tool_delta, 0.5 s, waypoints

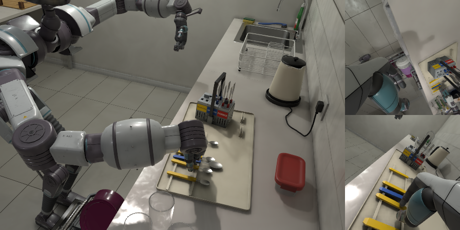R 124 762 824, 2 100 3, 41 -4 91, 4, tips 21 41 153, 24 75 155, 9 55 93. L 73 560 1510, -17 0 -99, -1 -100 0, 29, tips 22 -34 153, 30 -82 155, 6 -83 154. Base. Camera 1699, 4 56 83, 100 -7 0

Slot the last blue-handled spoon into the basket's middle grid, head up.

R506545475500500499499t500500500i500500500m500500500 L500500500500500500501t500500500i500501500m500500500 B500500500
